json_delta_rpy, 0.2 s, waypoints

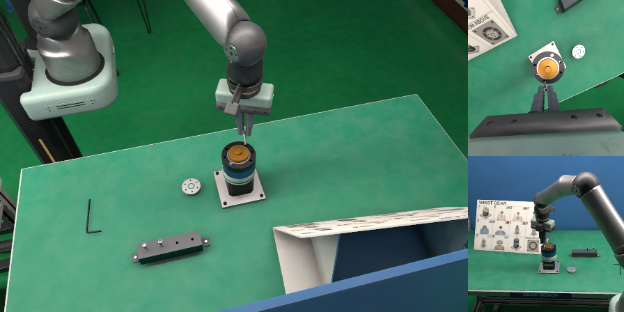R 435 -408 181, 0 -1 -100, -91 41 -1, 7. Camera 291 -962 827, 13 60 -79, 97 -23 -2

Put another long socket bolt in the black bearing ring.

{"arm": {"position": {"x": 0.3, "y": 3.4, "z": -4.0}, "rotation": {"roll": 0.9, "pitch": 0.5, "yaw": -1.5}, "grip": 0.00}}
